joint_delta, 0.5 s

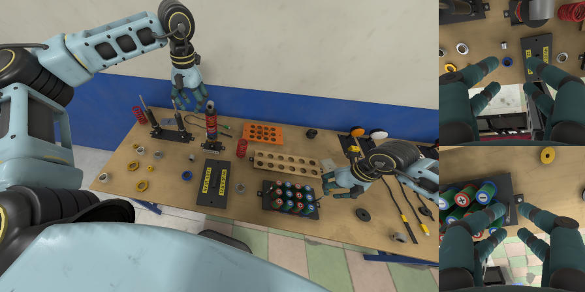R joints 81 71 -96 114 -99 78 -45, 417 -298 933, 0 0 -100, -2 -100 0, 14, tips 18 -15 131, 19 15 131, -19 15 131, -19 -14 131. L joints 105 54 -91 101 -79 99 -42, 470 239 1126, 0 0 -100, 0 -100 0, 30, tips 19 24 131, 19 -23 131, -19 -23 131, -19 23 131. Torso joints 757. Base. Camera 122 24 1447, 55 19 -81, 32 -95 0

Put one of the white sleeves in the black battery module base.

R500505500507498500503501t500500500i500501500m500500500r500500500 L502504501508501501503499t500500499i500500500m500500500r500500500 B547514356
